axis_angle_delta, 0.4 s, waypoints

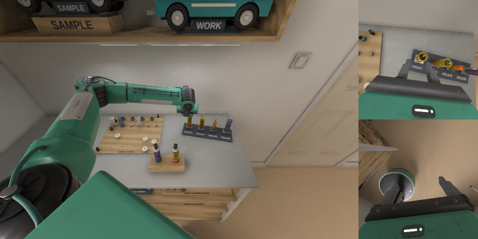R 413 -429 145, 0 0 -100, 0 -100 0, 110. L 685 316 152, 46 20 -87, 40 -92 0, 42. Base. Head 31 41. Camera 127 41 660, 64 38 -66, 51 -86 0

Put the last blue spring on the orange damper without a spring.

right position: 0.0 0.1 0.0; rotation: -0.71 -0.70 -0.03 0.1
left position: -6.8 13.8 0.4; rotation: 0.01 -0.02 1.00 2.9
base: 0.0 0.0 0.0
head: -0.2 0.0
